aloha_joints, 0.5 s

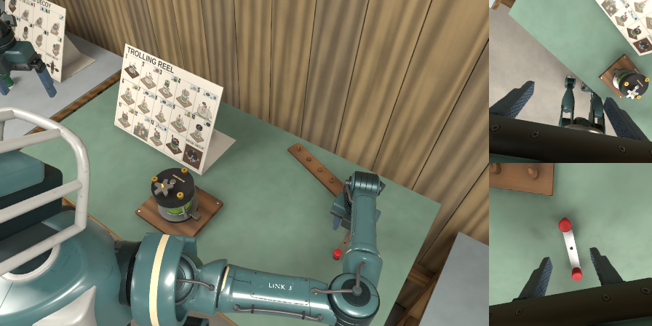R joints 118 97 -124 88 -93 83 22, 330 -597 61, 0 0 -100, -48 -87 0, 61. L joints 147 33 -122 81 -46 102 -140, 438 208 415, 0 0 -100, 0 -100 0, 110. Torso joints 371. Base. Camera -223 -403 990, 64 9 -77, 11 -99 -3
[2.566, 0.572, -2.125, 1.414, -0.794, 1.782, -2.450, 1.00, 2.052, 1.686, -2.172, 1.539, -1.621, 1.450, 0.378, 0.55, 0.371, 0.000, 0.000, 0.000]

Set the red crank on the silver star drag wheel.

[2.566, 0.573, -2.126, 1.417, -0.795, 1.781, -2.449, 1.00, 1.957, 1.661, -2.225, 1.526, -1.602, 1.304, 0.400, 0.27, 0.372, 0.000, 0.000, 0.000]
